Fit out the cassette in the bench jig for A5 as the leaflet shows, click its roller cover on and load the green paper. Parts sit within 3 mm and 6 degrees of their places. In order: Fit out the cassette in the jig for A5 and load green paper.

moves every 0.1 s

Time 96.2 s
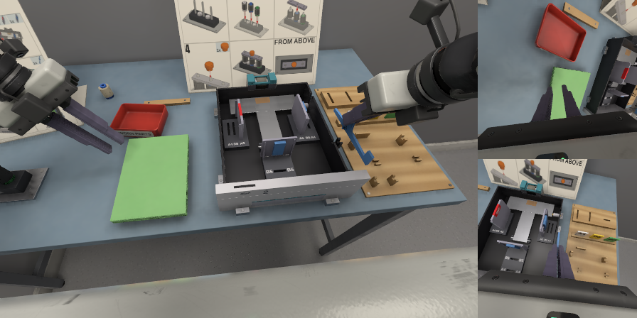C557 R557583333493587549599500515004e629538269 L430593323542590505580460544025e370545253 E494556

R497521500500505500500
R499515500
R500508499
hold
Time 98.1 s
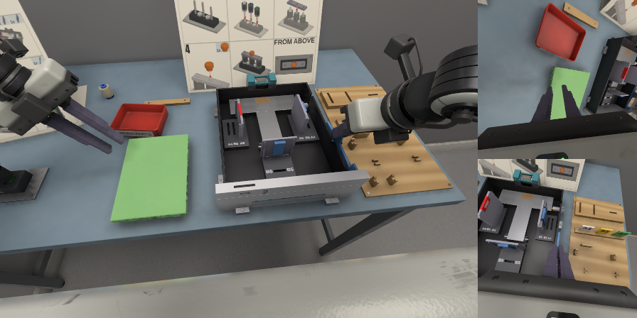C557 R556593333494586550599500512004e628542270 L430592323542590505580460544025e370545253 E494556

R500508501
R500501501
hold
R500501501
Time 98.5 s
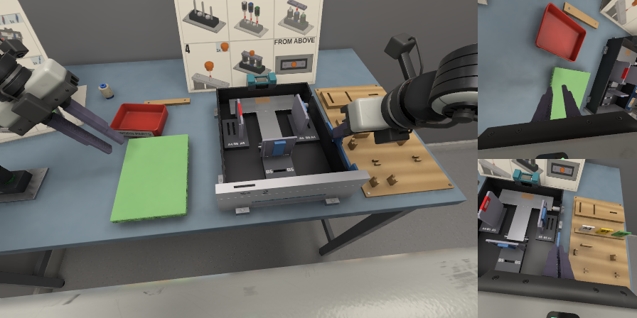C557 R556593333494587549599500512004e628542270 L430593323542590505580460544025e370545253 E494556

hold
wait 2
R501500501
R501498502
R501498502501501500500
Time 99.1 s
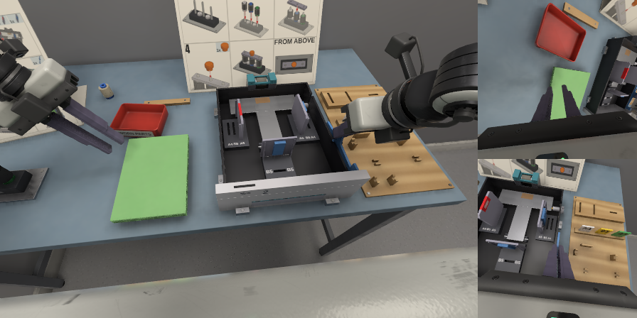C557 R556592333494587549599500512004e628542270 L430592323542590505580460544025e370545253 E494556

R500501501
R500504500
R500505500
R500506501
